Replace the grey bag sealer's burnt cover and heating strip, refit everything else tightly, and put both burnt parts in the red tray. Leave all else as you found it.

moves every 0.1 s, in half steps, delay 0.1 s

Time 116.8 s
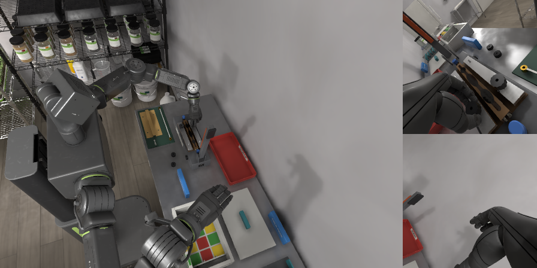C554 R517662304533587537558450565080t513490603i518589604m503590605r489590602l476588586e456695242 L507764454499600502472498596017t512475604i521447605m505445605r492467552l483467546e434700478

L497498500497366497500t503479492i497510497m499510496r500500498
L496498499498386496500t503478492i497512497m500511496r500500498l500499498e466430513
L497498497497402497500t503479492i497512496r500499498e487442502
L495500496498408499500e490472502
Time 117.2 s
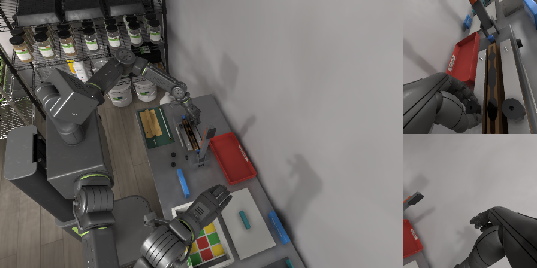C554 R516662304533587537558450565080t513490603i518589604m503590605r489590602l476588586e456695242 L506764454499600501414499551016t512474604i520446606m505445605r492467549l482467544e422691484

L495500496497404500500i498513496l500499499e490518505
L498498499498398499500
L497498500500384497500i498511496m499513495r499499499
L500498500503368497500
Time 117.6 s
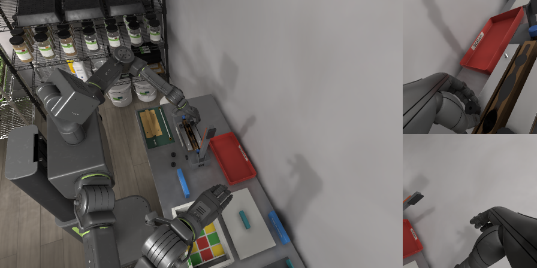C554 R517662304533587537558450565080t513490603i518589604m503590605r489590602l476588586e456695242 L506764454498600500400498499016t510474604i521447605m506444605r492466548l482465543e421689485

L500498500501356498500e577516465
Re500498497 L498500499501350498500e607480441
L498500499501348498500t506479492i498512496m500512495r500499499e624444419
L498500499502348501500t505480493m500511496e633420393
